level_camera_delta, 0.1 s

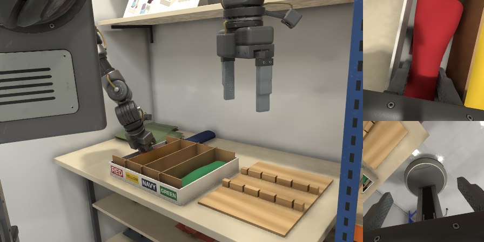R 107 108 542, 0 100 0, 31 0 -95, 110. L -148 430 1101, 26 93 27, 73 0 -69, 42. Base. Camera 1259, -1 26 97, 100 6 0

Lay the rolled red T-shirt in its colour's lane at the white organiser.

R500500500 L500494500500500500499
